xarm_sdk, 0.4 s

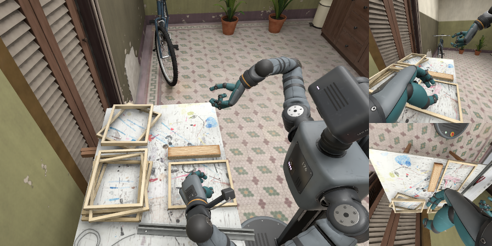R 349 -335 276, 91 -36 -21, -5 42 -91, 32, tips 15 24 124, 24 70 126, 6 70 125, -10 40 66, -21 39 60. L 411 19 199, -44 -47 -76, -53 82 -20, 25, tips 15 -26 125, 24 -67 125, 6 -66 125, -10 -40 66, -22 -39 60. Camera 481 420 896, -1 -70 -72, -100 4 -2
right.set_servo_cartesian([348.7, -335.3, 276.4, -103.1, 21.3, -116.6])
right.set_gripper_position(280)
right.move_thumb(15.3, 23.5, 124.4)
right.move_index(23.9, 69.9, 125.6)
right.move_middle(6.0, 70.3, 125.4)
right.move_ring(-10.2, 40.1, 65.9)
right.move_little(-21.0, 38.7, 59.9)
left.set_servo_cartesian([410.5, 18.9, 198.9, -165.0, -37.7, -156.3])
left.set_gripper_position(224)
left.move_thumb(15.2, -26.4, 124.6)
left.move_index(23.9, -67.1, 125.4)
left.move_middle(6.0, -66.2, 125.4)
left.move_ring(-9.9, -40.2, 66.4)
left.move_little(-21.7, -39.5, 59.7)

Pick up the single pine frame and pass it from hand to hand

right.set_servo_cartesian([369.4, -302.6, 237.4, -130.3, 43.1, -138.6])
right.move_thumb(15.3, 22.9, 124.5)
right.move_index(23.9, 69.0, 125.2)
right.move_middle(6.0, 69.8, 124.9)
right.move_ring(-10.3, 40.1, 65.8)
right.move_little(-21.4, 38.5, 59.8)
left.set_servo_cartesian([412.3, 10.7, 135.6, -168.9, -19.7, -166.9])
left.set_gripper_position(220)
left.move_thumb(15.2, -26.5, 124.7)
left.move_index(23.9, -66.9, 125.1)
left.move_middle(6.0, -65.7, 124.9)
left.move_ring(-10.0, -40.1, 65.8)
left.move_little(-21.5, -39.5, 59.7)
